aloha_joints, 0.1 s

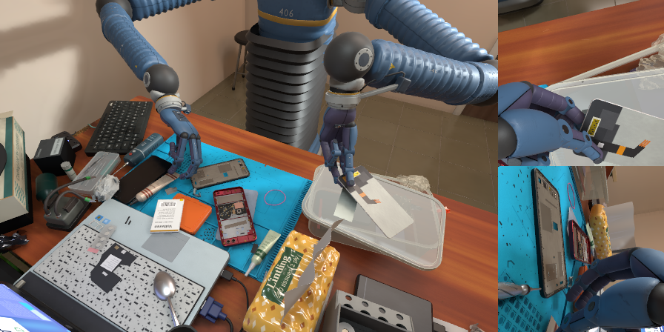R joints 91 32 -93 95 59 -28 -12, 870 44 30, 58 9 -81, 12 97 20, 37, tips 15 16 144, 24 68 142, 6 68 142, -9 32 71. L joints 73 55 -55 106 62 -103 -104, 783 432 116, 66 46 -59, 48 34 81, 3, tips 16 -39 143, 24 -57 142, 6 -56 142, -9 -36 58. Torso joints 227. Camera 1224 434 521, -64 -34 -69, -48 88 1
[1.277, 0.960, -0.958, 1.856, 1.083, -1.790, -1.812, 0.02, 0.016, -0.039, 0.143, 0.024, -0.057, 0.142, 0.006, -0.056, 0.142, -0.009, -0.036, 0.058, 1.594, 0.551, -1.625, 1.655, 1.025, -0.486, -0.211, 0.32, 0.015, 0.016, 0.144, 0.024, 0.068, 0.142, 0.006, 0.068, 0.142, -0.009, 0.032, 0.071, 0.227]

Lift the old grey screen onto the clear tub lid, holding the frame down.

[1.291, 0.941, -0.941, 1.795, 1.170, -1.831, -1.842, 0.08, 0.016, -0.032, 0.144, 0.024, -0.062, 0.142, 0.006, -0.062, 0.142, -0.009, -0.035, 0.060, 1.596, 0.563, -1.629, 1.657, 1.040, -0.478, -0.227, 0.32, 0.015, 0.015, 0.145, 0.024, 0.067, 0.142, 0.007, 0.067, 0.142, -0.009, 0.032, 0.070, 0.227]
